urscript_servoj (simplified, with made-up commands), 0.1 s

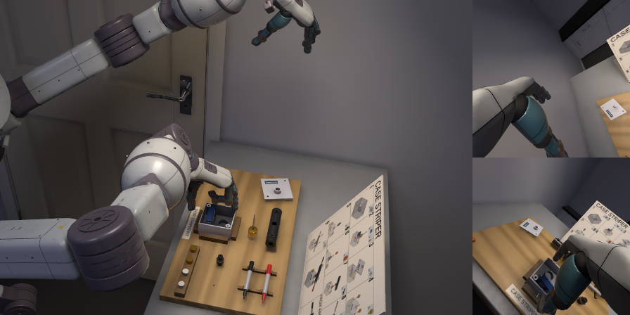R joints 152 30 -111 113 70 -73 93, 740 -3 98, 0 0 -100, 100 -10 0, 65, tips 21 1 153, 21 119 155, 9 54 93. L joints 150 11 -67 37 53 -105 9, 939 195 477, -16 34 -93, -99 -4 16, 119, tips 21 14 152, 30 -130 154, 6 -130 154. Torso joints 288. Base. Camera 548 -1090 1157, 17 76 -63, 98 -17 6
right: servoj([2.6537, 0.5246, -1.9409, 1.9756, 1.2249, -1.2779, 1.6197])
right: rq_move(116)
right: set_thumb([0.021, 0.001, 0.153])
right: set_index([0.021, 0.119, 0.155])
right: set_middle([0.009, 0.054, 0.093])
left: servoj([2.6206, 0.1971, -1.1645, 0.6373, 0.9219, -1.8361, 0.1525])
left: rq_move(0)
left: set_thumb([0.021, 0.014, 0.152])
left: set_index([0.030, -0.130, 0.154])
left: set_middle([0.006, -0.130, 0.154])
set_torso([0.288])
set_base([0.000, 0.000, 0.0000])

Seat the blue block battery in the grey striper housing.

right: servoj([2.6408, 0.6072, -1.9385, 1.9985, 1.2185, -1.0888, 1.3476])
right: rq_move(144)
right: set_thumb([0.021, 0.012, 0.153])
right: set_index([0.021, 0.109, 0.155])
right: set_middle([0.008, 0.054, 0.093])
left: servoj([2.6195, 0.1974, -1.1648, 0.6376, 0.9218, -1.8356, 0.1526])
left: set_thumb([0.021, 0.013, 0.152])
